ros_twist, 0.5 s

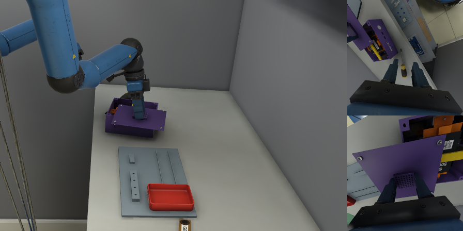R 500 -85 100, 16 -15 -98, 65 76 -2, 49. L 434 210 142, 37 -34 -87, -16 90 -42, 38. Base. Camera -377 -1256 735, 61 69 -40, 78 -62 11

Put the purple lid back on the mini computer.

right_twist: {linear: {x: 0.048, y: 0.122, z: 0.000}, angular: {x: -0.02, y: -0.05, z: -0.04}}
right_gripper: {position: 0.040}
left_twist: {linear: {x: 0.000, y: 0.000, z: 0.000}, angular: {x: 0.00, y: 0.00, z: 0.00}}
left_gripper: {position: 0.038}
cmd_vel: {linear: {x: 0.000, y: 0.000}, angular: {z: 0.000}}
